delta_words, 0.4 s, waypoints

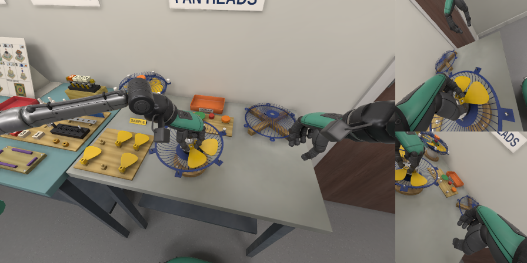R 259 340 266, 0 100 0, -21 0 98, 30, tips 15 24 125, 21 69 126, 4 70 126, -12 70 122, -27 72 109. L -23 389 317, -2 100 1, -93 -2 -36, 6, tips 16 -32 124, 16 -61 126, 6 -45 63, -10 -43 56, -22 -42 51. Base. Head 13 42. Camera 512, -1 72 70, 100 1 0

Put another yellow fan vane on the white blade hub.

R down 1 tipaway 0 close 1t500500500i500500500m500501499r500500499l500500500 L up 4 near 2 open 5t500504500i499495499m500502509r500501504l501502505 B500499500
